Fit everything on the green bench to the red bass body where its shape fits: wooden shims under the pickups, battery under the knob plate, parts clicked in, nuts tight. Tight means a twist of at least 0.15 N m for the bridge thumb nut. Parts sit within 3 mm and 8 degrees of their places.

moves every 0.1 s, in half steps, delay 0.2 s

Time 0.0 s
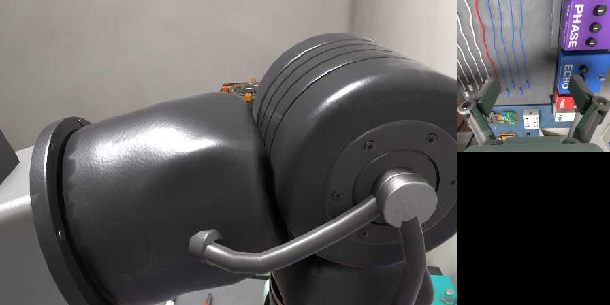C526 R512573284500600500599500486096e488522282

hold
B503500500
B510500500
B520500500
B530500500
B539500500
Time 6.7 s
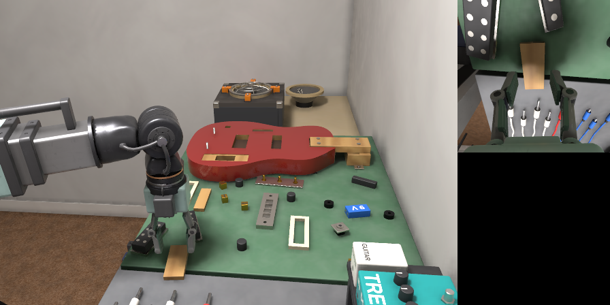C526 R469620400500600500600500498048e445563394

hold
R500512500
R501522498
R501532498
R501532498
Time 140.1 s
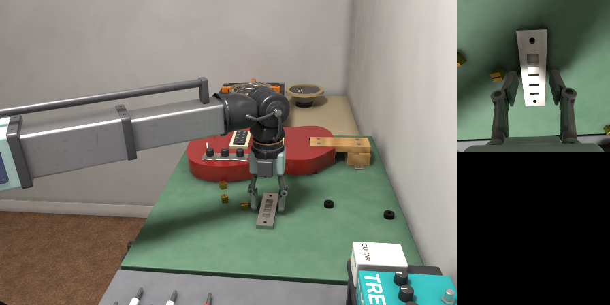C526 R516626440500600500598500480047e493569430

hold
R500500500500500500460
R500500500500500500460
R500500500500500500460
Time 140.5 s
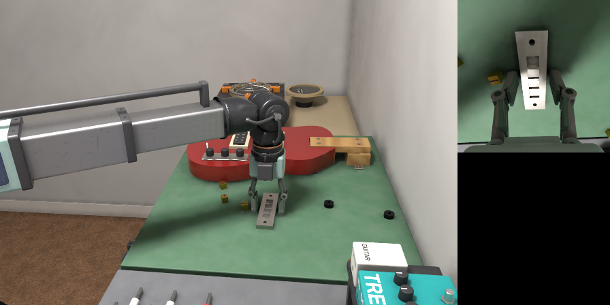C526 R516627440500600500598500480047e493569430

hold
R500500500500500500464
hold
R500498500
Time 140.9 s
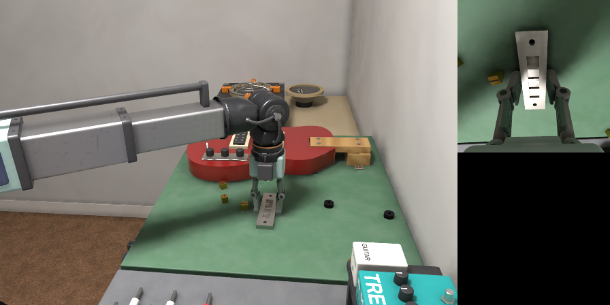C526 R516627440500600500598500480035e493569430

R500486500
R498470504
R492442518
R482418538
R468410569500498500500
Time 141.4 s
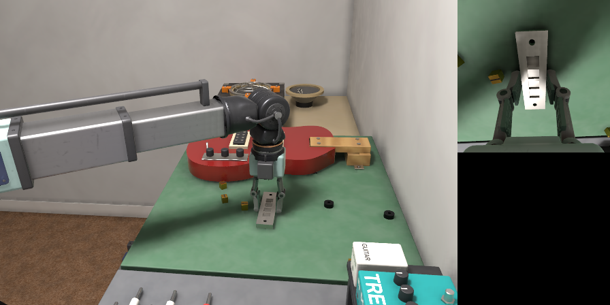C526 R516625440500600500598500480035e492566431

R456414594
R446428616
R441438627500496500500
R437450630
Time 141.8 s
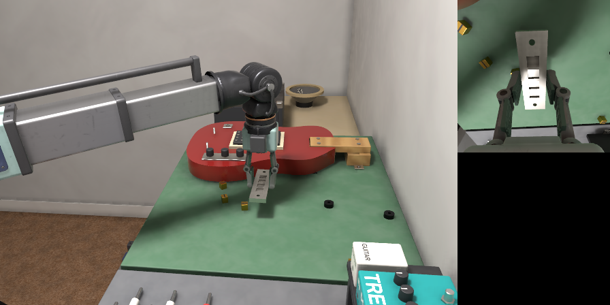C526 R511611451500600500598500481035e487554442

R436458633
R435468635502498501500
R436474638502496501500
R436480638
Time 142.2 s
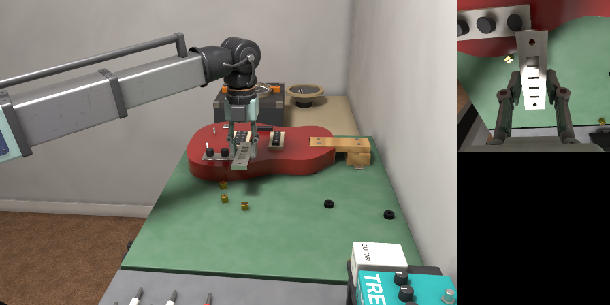C526 R501603472500600499598500482035e479548461

R436484638500496500500
R436494636
R436502631500498500500
R444514615
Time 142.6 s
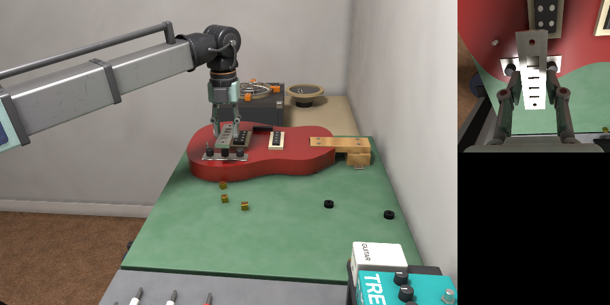C526 R491600494500600500599500484035e471546481

R455522592502498501500
R472530560
R486532531
R494526513
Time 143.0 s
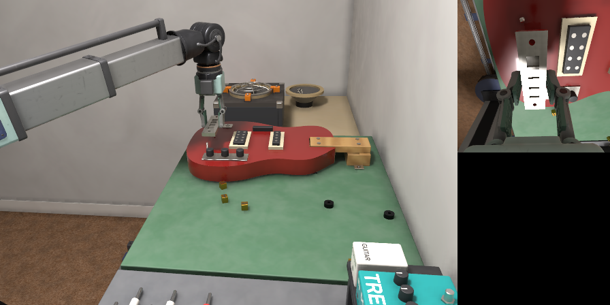C526 R482603512500600500599500485035e464549495

R498518504
R500508500
hold
hold
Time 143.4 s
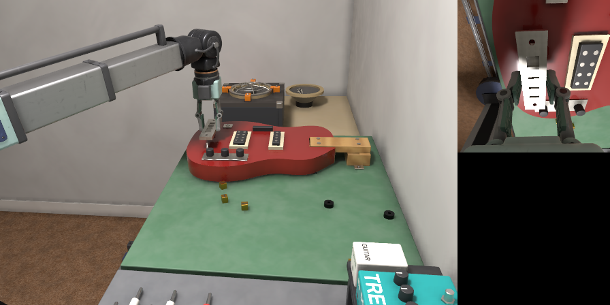C526 R481607514500600500599500486035e464552496

hold
R499504497
R499510497
R499516497
R500518500
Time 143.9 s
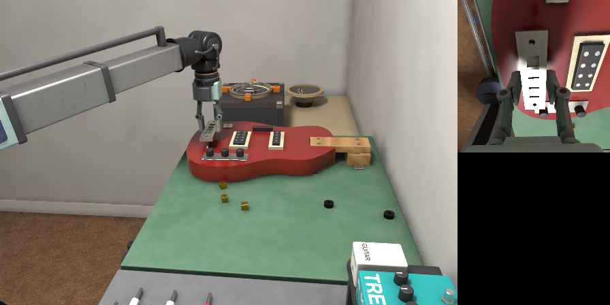C526 R481608514500600500599500486035e464553496

R500520500
R500520500
R500520500
R498518499
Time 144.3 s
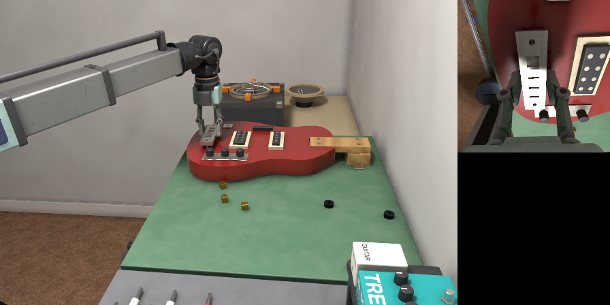C526 R481611514500600500599500486035e464556496

R498514499
R500510500
hold
R500502500
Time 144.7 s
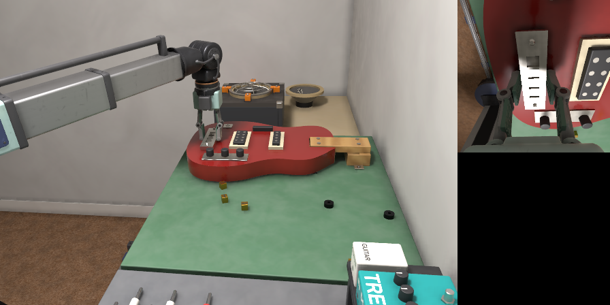C526 R481614514500600500599500486035e464558496

hold
hold
R500502500500500500510
R500502500500500500508
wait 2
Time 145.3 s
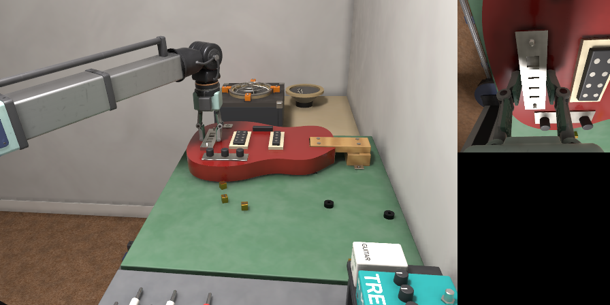C526 R481614514500600500599500486036e464559496

R500494500
R500484500
R508472493
R521464479
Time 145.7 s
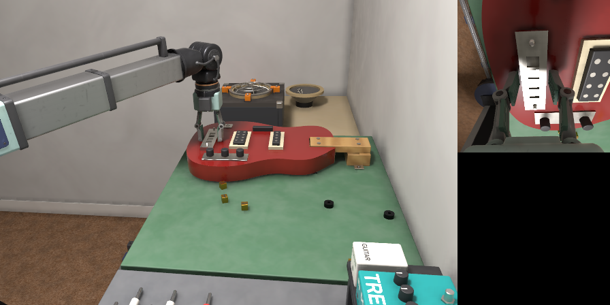C526 R481614514500600500599500486044e464558496

R542464458500500500489
R564468433
R584476415
R595482405
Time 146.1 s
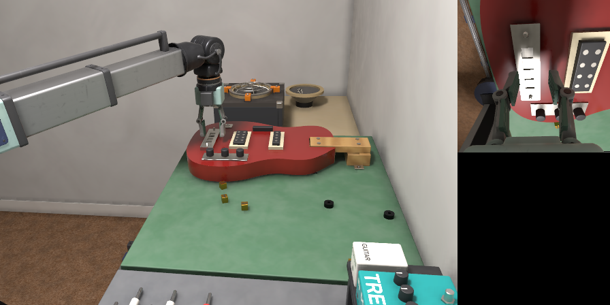C526 R485609510500600500599500486039e468553491

R599488401
R600492399
R601496397
R601500397
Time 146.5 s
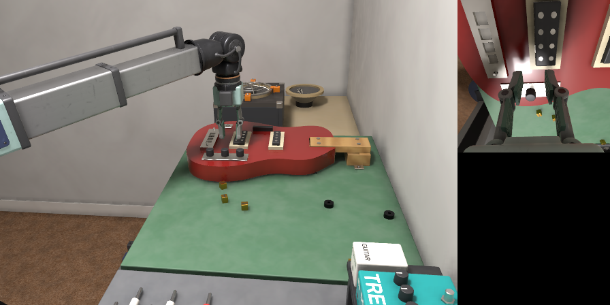C526 R499606495500600500599501486032e482551478

R601502397
R601506397
R601508397
R601510397
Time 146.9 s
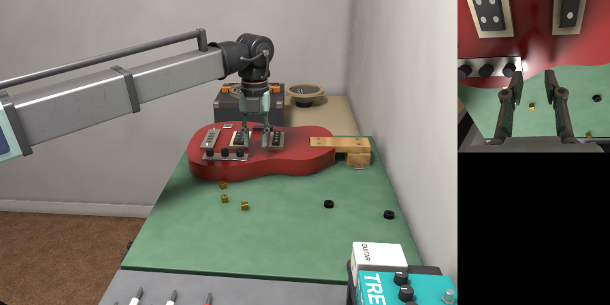C526 R516606479499600500599501486032e497551464

R600514399
R600518399
R599524401
R597530402
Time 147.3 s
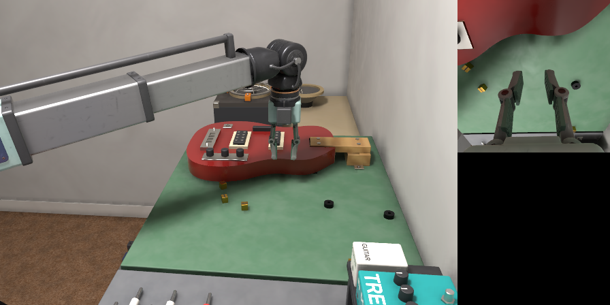C526 R532608463499600500599501486032e511553450

R585536414
R567542432
R545544455
R524540476
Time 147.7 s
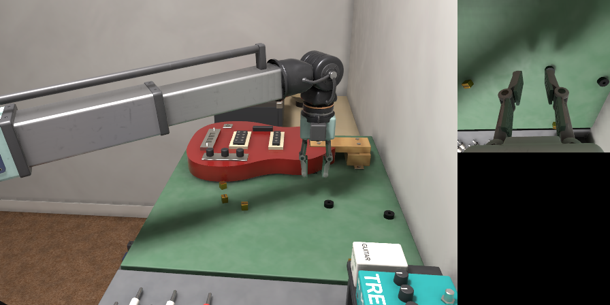C526 R546613448499600500599501486032e525558438

R510532489
R502522496
R501512498
R500506500
